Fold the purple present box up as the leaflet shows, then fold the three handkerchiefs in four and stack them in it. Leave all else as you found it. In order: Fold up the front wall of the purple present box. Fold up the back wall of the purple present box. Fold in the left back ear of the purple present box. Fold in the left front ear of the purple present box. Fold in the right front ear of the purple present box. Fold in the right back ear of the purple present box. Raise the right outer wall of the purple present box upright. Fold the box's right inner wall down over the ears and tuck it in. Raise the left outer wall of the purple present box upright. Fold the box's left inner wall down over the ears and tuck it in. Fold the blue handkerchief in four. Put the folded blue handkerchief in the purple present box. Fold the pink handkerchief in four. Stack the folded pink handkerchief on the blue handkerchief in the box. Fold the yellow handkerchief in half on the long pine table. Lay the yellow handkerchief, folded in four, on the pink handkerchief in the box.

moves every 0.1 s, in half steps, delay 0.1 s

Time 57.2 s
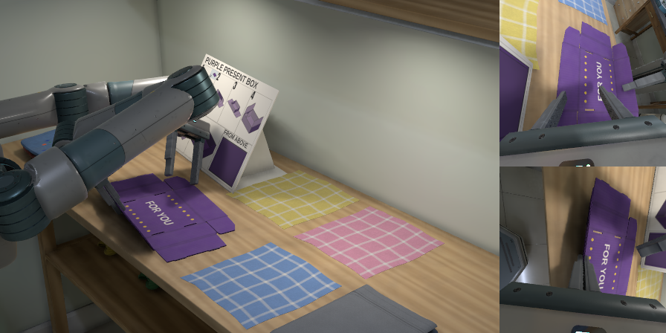C524 R412734708529588538580456541002e464640656 L449729738490574434433446450079e376678752

R489500493495488508500
R487498491493486511500
R487498491493486511500
R487498491493486511500
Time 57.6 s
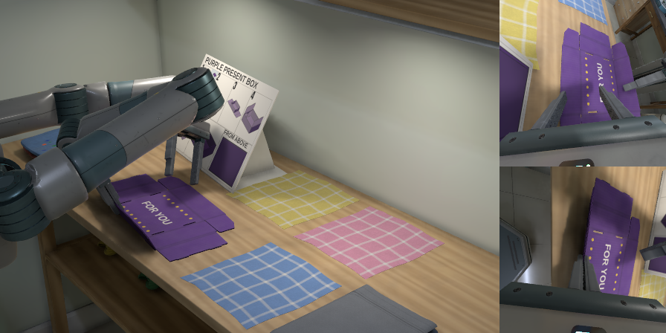C524 R411734707523590537579460547002e467640653 L449729738490574434433446450079e376678752

R489498491495486510500
R491498493495488508500
R491498493494490506500
R492498495496492506500
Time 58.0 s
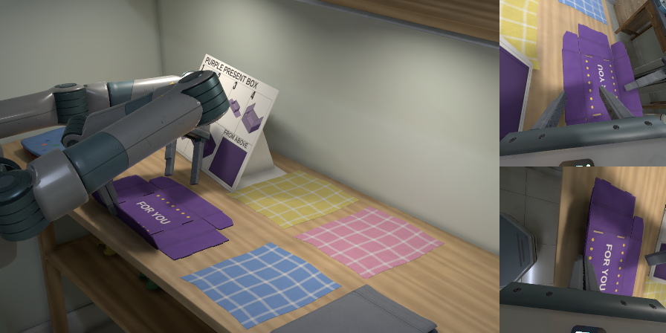C524 R409734706516592536577466554002e470641649 L449729738490574434433446450079e376678752

R494498494496492506500 L498500496
R496494494 L498502496
R498492496502498504500 L498506496
R498488496504500504500 L498506496
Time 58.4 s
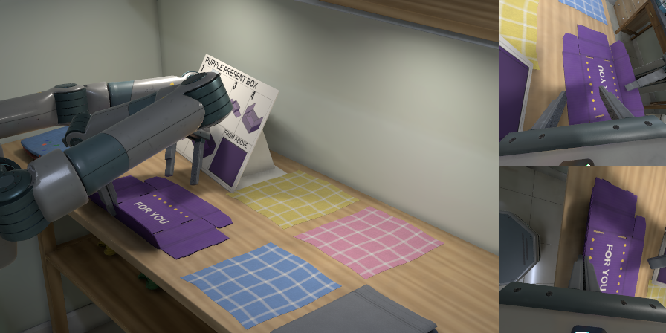C524 R408734705512593535576469557002e471641647 L449729738490574434433446450079e376678752

R500486498506500506500 L498508496
R500484496509500507500e518500471 L498506496
R502482496511500507500 L498506496
R502480494511500507500 L498506496
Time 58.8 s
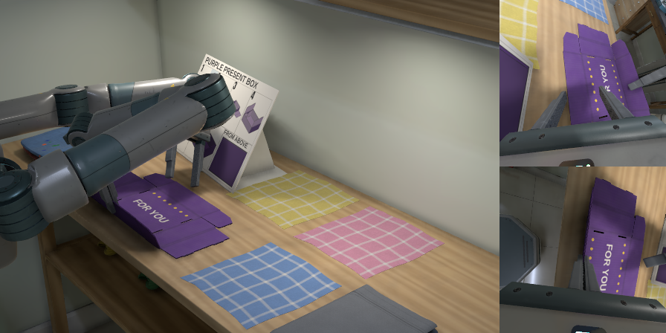C524 R409732705509592538577470556002e473641644 L449730738490574434433446450079e376678751

R502480496511500509500
R500480496511500509500
R500482496509500507500
R500484496508500505500
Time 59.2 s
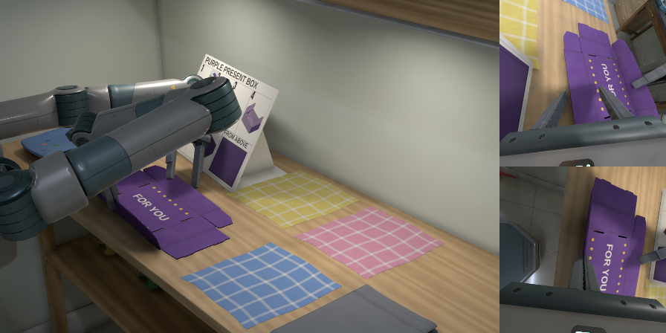C524 R409729704505590543578470555002e476641639 L449731738490574434433446450079e376679751

R500488498
R498492498504500504500
hold
hold
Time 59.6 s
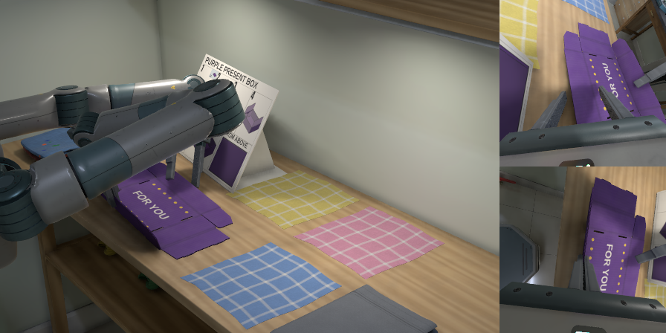C524 R409727704504589545579470554002e478641636 L449731738490574434433446450079e376679751

R498498498
hold
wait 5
R496498500 L496500496500500500497
L494500494500500500492
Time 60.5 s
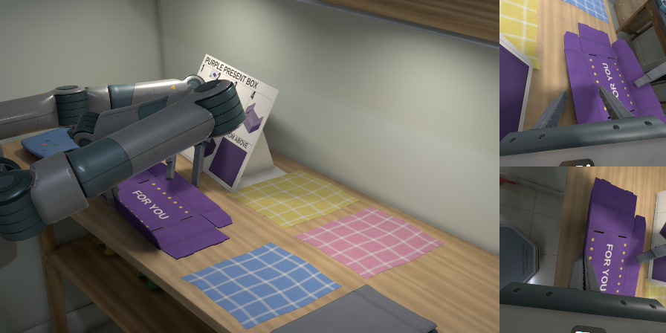C524 R409727704503589545579470554002e478642636 L449731738490574434433446450079e376679751

L491502493500500500494
L489504493500500500493
L487504493
L489504493500500500496
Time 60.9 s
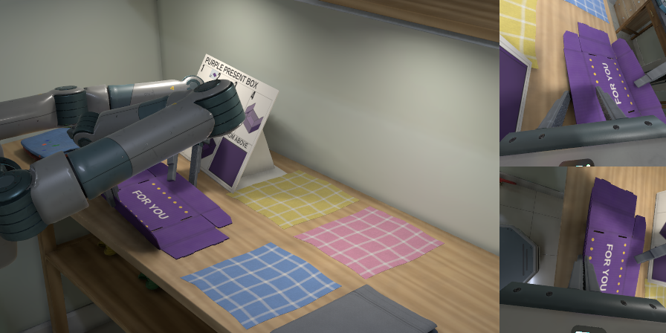C524 R409727704503589545579470554002e478642636 L448732737490574434433446450064e375680752

L489502493
L492502495
hold
L496500496
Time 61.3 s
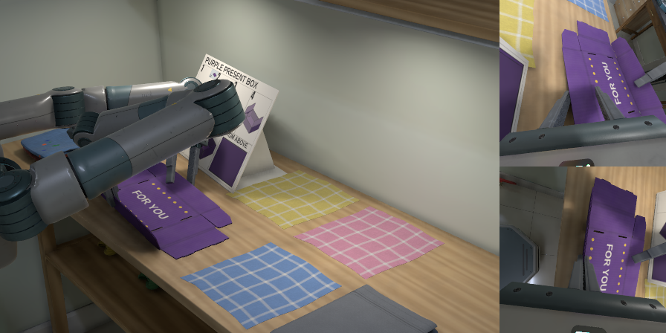C524 R409727704503589545579470554002e478642636 L447733736489574434433446450060e373680754

L496498496
hold
hold
hold
